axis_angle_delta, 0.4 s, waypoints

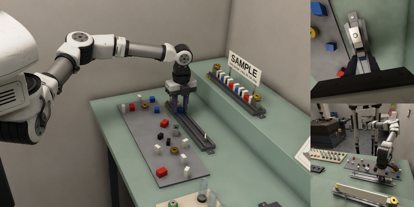R 853 21 39, 1 -1 -100, 94 -35 1, 32. Base. Camera 5 -752 751, 58 63 -52, 74 -67 1

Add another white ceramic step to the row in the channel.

position: -2.6 -3.0 4.0; rotation: 0.07 0.04 1.00 0.5
base: -0.1 0.0 0.0
